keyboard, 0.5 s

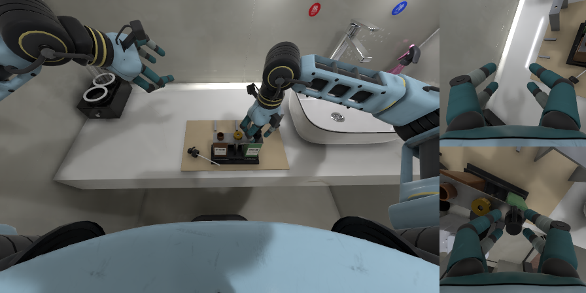R 121 391 280, 0 100 0, 91 0 41, 35, tips 19 -25 131, 19 26 131, -19 26 131, -19 -26 131. L -160 235 379, 43 65 63, 32 54 -78, 51, tips 19 34 131, 19 -34 131, -19 -34 131, -19 34 131. Camera 563, 0 86 50, 100 0 0

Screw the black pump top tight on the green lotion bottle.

R> f6 x15 thumb 0 6 0 index 0 -6 0 middle 0 -6 0 ring 0 6 0
